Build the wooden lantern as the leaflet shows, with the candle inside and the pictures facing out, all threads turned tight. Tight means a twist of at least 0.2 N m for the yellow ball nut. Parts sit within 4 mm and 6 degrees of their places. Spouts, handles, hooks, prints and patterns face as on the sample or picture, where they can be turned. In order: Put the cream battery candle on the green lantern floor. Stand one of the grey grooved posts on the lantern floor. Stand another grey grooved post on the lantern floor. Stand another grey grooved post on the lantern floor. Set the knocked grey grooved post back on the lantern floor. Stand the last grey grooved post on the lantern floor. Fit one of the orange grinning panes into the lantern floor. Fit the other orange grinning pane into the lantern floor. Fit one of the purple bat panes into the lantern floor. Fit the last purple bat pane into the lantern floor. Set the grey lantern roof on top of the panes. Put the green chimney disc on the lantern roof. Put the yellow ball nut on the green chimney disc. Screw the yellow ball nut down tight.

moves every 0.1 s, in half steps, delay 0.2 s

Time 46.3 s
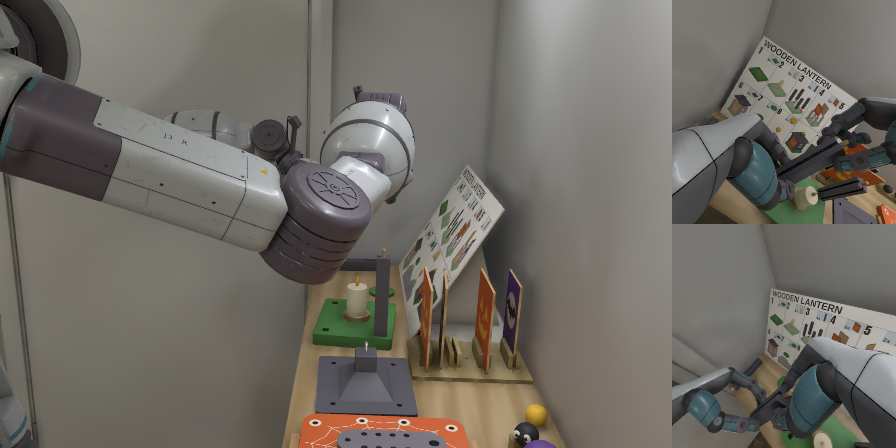C516 R518582599450575544584531544014t521529653i524573655m509554593e496556452 L505598610522556420417468455020t520464653i529424654m506423654e355561637

Ri502486495m500500496
Rt501517496i502484495m500500496
Rm500500496 Lt503478493
Rm500500496 Lt503481495i500513496m500506498
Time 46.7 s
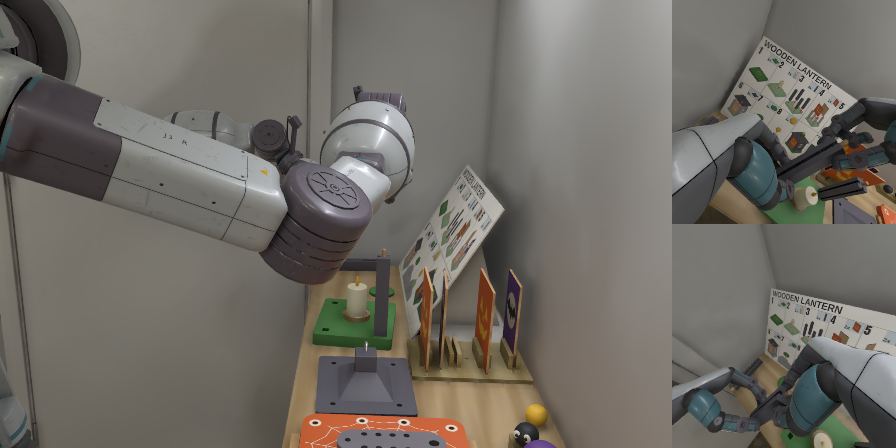C516 R518582599450575544584531544010t521533653i524573654m509554588e496556452 L505598610522556420417468455020t520464653i529424654m506423654e355561637

Rm500500496 Lt501492498i500505498m500503499
L499498502t499500500i500499500m500499500
Rm500500496 Lt500501500
Lm500499500
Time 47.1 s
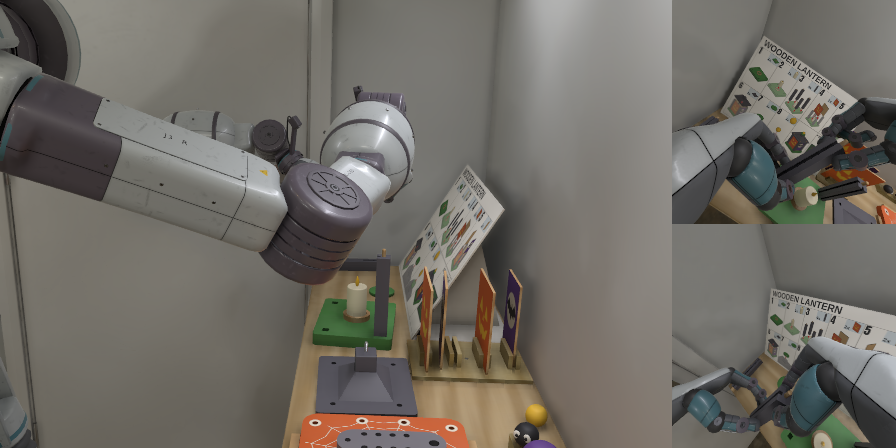C516 R518582599450575544584531544011t521533653i524573655m509554584e496556452 L505598610522556420417468455020t520464653i529424654m506423655e355561637

Lt500500499i500499500m500499500
Rt502516496m500502498 L500500503t500502500i500498500m500498500
L496486519t500505500i500493500m500494500
R498498499 L490472540t501505500
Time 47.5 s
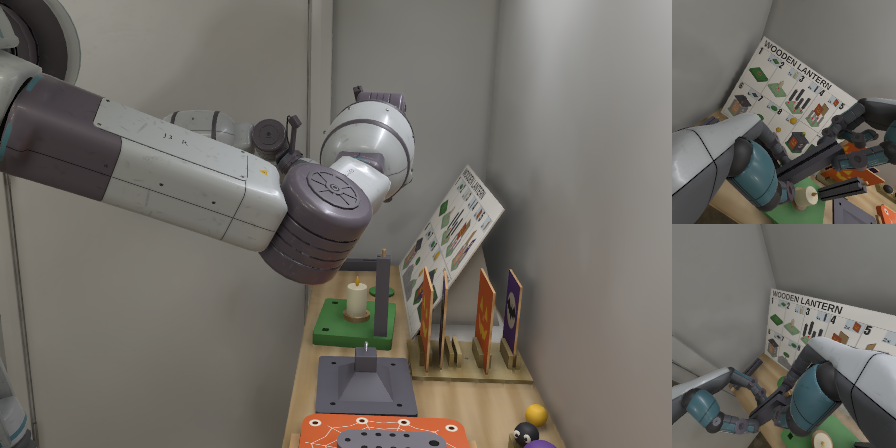C516 R518582599450575544584531544011t521533653i524573655m509554580e496556452 L505598610522556420417468455024t520466653i529422655m506421655e355561637

R479494484496506495500e506490482 L488464559504494501500t501502500
R455490466490512490500 L495470566510488503500t501499500
R432484451483516482500 L510486557519482504500
R414486441478520479500 L525514544525476506500
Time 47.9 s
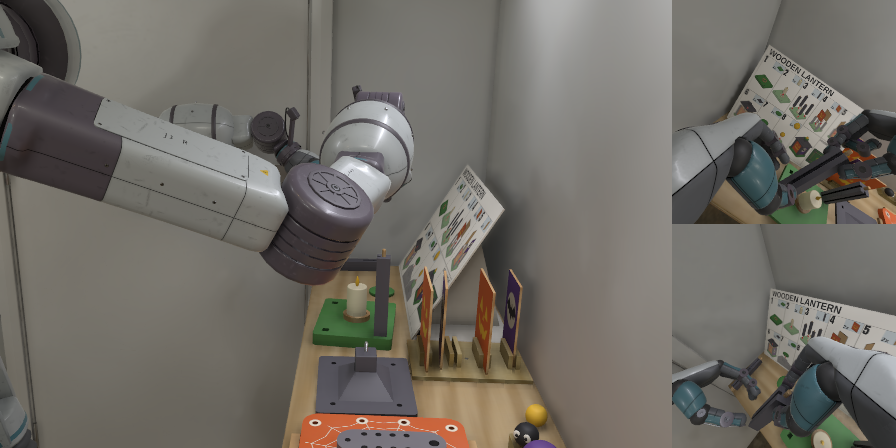C516 R517582598452576543585530542011t521533653i524573655m509556579e497555450 L503594618523557421418468453035t521471653i529415655m506415655e353557638

R408486436476522479500e515474486 L538530533527474508500i501500500
R408490436474520481500e513468502 L541538528528474509500
R414500435472520481500e509472514 L541544526527472510500
R422510434470522483500e504476525 L539544524527472510500
